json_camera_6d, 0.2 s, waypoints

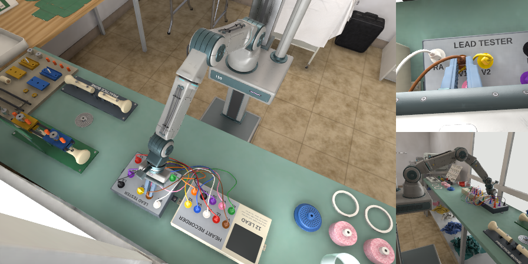R -188 231 872, -28 84 46, -89 -41 20, 12. Base. Camera 958, 5 -51 -86
{"arm": {"position": [-0.188, 0.231, 0.872], "rotation": [-0.353, 0.359, -0.864, -0.892, -0.407, 0.196], "gripper": 0.012}, "base": [0.000, 0.000, 0.000]}

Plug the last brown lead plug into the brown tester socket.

{"arm": {"position": [-0.189, 0.240, 0.885], "rotation": [-0.356, 0.366, -0.860, -0.892, -0.406, 0.197], "gripper": 0.000}, "base": [0.000, 0.000, 0.000]}
